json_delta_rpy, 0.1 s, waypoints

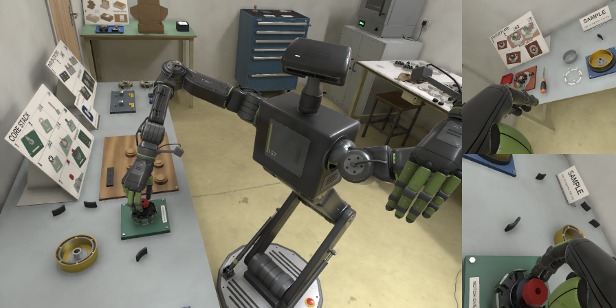R 499 -213 69, 0 0 -100, 87 49 -1, 41, tips 15 19 124, 23 74 125, 7 75 126, -10 41 66, -21 39 60. L 281 404 438, 0 0 -100, -100 0 0, 96, tips 15 12 123, 21 -106 124, 4 -106 125, -13 -107 122, -28 -104 102. Base. Camera 804 495 774, -57 -60 -56, -76 65 7

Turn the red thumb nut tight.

{"right": {"position": {"x": 0.8, "y": -0.7, "z": 0.4}, "rotation": {"roll": -0.1, "pitch": -0.1, "yaw": 22.8}, "grip": 0.44, "thumb": {"thumb_x": 0.1, "thumb_y": 0.1, "thumb_z": 0.0}, "index": {"index_x": 1.0, "index_y": 0.0, "index_z": 0.0}, "middle": {"middle_x": 0.0, "middle_y": 0.1, "middle_z": 0.1}, "ring": {"ring_x": 0.0, "ring_y": 0.0, "ring_z": 0.1}, "little": {"little_x": 0.2, "little_y": 0.0, "little_z": 0.1}}, "base": {"forward": 0.0, "left": 0.4, "turn_left": 0.1}}
